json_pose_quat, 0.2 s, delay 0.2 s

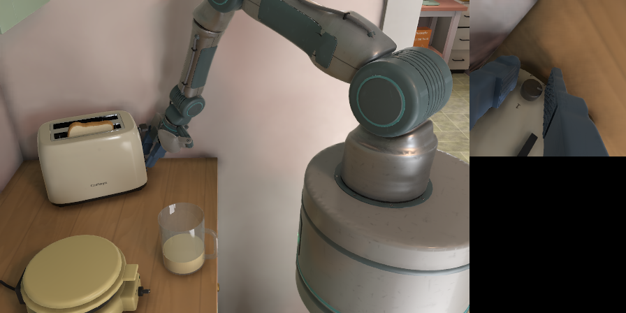R 703 -220 29, 51 13 -85, -76 53 -37, 31. Camera 38 704 740, 33 -78 -53, -92 -39 0
{"arm": {"position": [0.703, -0.220, 0.029], "rotation": [0.260, -0.478, 0.836, -0.074], "gripper": 0.031}}

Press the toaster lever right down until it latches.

{"arm": {"position": [0.691, -0.223, 0.054], "rotation": [0.266, -0.457, 0.845, -0.081]}}
